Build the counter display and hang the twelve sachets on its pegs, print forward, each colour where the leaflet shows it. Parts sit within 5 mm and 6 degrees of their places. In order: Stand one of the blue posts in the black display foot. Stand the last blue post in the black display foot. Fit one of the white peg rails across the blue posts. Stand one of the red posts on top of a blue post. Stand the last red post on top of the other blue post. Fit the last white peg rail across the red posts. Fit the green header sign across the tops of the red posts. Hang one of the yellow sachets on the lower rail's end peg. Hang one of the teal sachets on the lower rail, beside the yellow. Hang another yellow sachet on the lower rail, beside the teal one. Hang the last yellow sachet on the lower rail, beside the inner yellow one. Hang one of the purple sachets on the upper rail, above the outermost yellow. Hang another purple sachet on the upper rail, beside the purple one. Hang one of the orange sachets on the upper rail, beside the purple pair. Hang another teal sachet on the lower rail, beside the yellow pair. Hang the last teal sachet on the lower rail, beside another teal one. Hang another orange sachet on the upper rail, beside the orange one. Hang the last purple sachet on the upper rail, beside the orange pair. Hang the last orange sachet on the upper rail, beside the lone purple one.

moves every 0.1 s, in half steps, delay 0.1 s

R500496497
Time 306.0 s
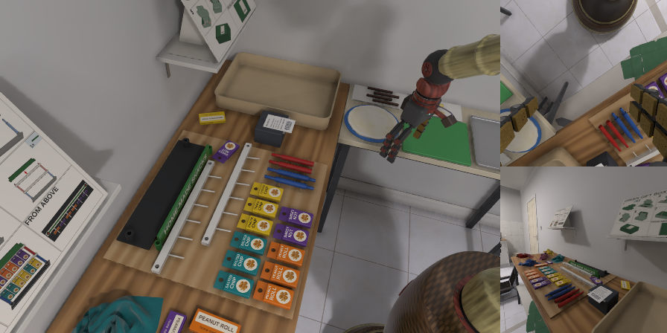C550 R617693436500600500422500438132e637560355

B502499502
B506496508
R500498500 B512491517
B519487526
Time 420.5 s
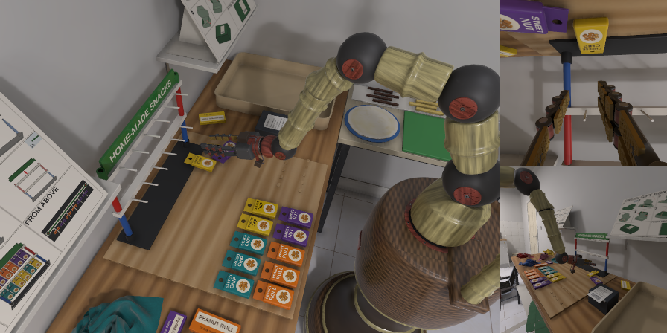C550 R470732476410527534465502406044e566616430

hold
hold
hold
hold
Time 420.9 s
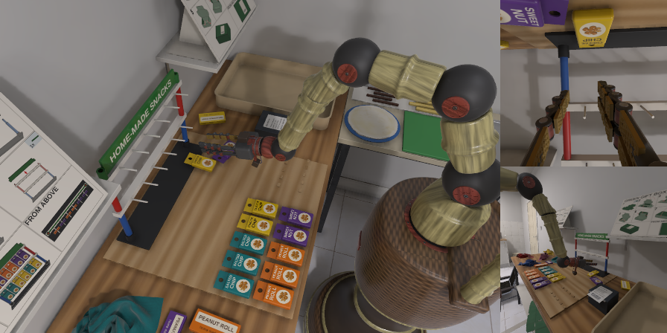C550 R470732476409524533466502406044e566618431

R500498498500502496514
R500498498498504492500
R498500498496508484500
R498504498493512476500
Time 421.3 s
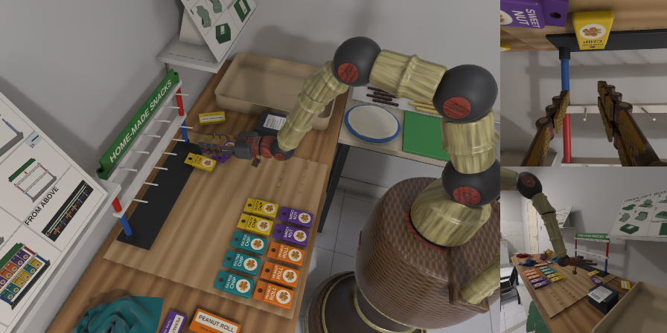C550 R469732477410528534465502406045e566617430

R494506496493514466500
R496510494491516456500
R494512492489510450500
R494512490482504448500
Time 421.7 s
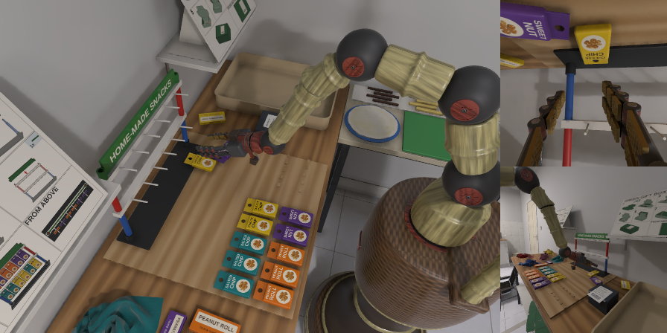C550 R468735476426554540457508410058e564606422

R494514492478498449500
R494512492476496449500
R496514492477494451500
R496512492477492453500
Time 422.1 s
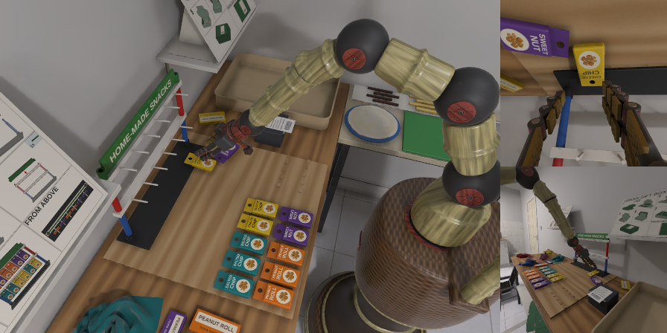C550 R466739474449581528462509408058e561602422

R498510494479494457500
R496508496481494461500
R498506496485496468500
R500504496489496476500
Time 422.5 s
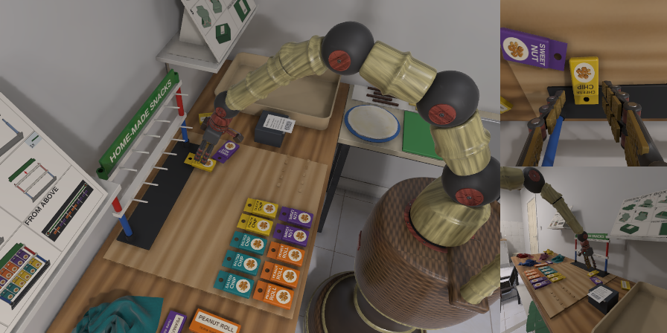C550 R465742474473595515468506405058e555607425

R502502496492498484500
R502500498496498490500
R500498500498500496500
hold
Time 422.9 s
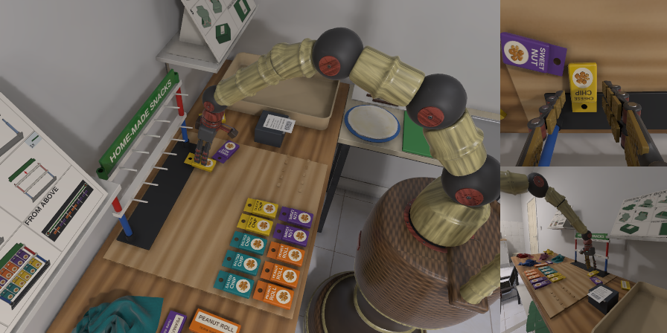C550 R465742473481598511470505405058e553609426

hold
hold
R504506500
R504516500
R504532502498500498500
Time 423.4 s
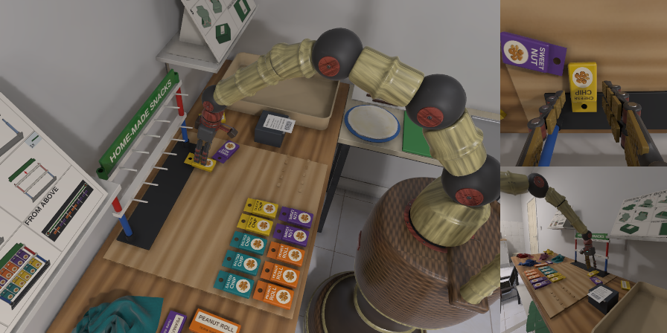C550 R465743473481598511470505405058e552611426

R500540504
R498544504
R496538502
R496524502
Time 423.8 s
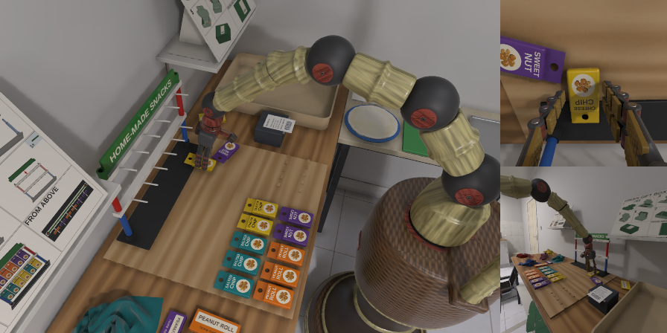C550 R465752474482598510470504405058e549617428

R498514500
hold
hold
hold
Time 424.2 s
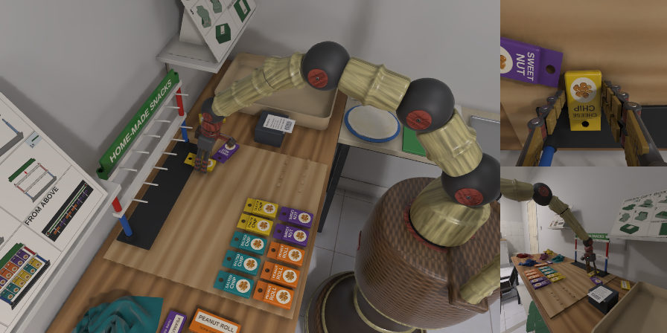C550 R464755475482598510470504405059e548619429

hold
R502498498500500498486
hold
hold
R502494500
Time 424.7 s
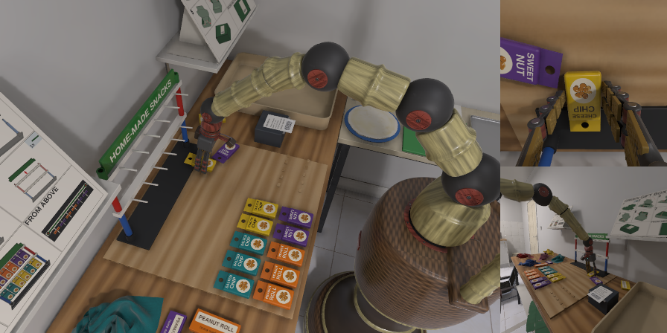C550 R464755474483598510470504405058e548620429

hold
hold
hold
hold
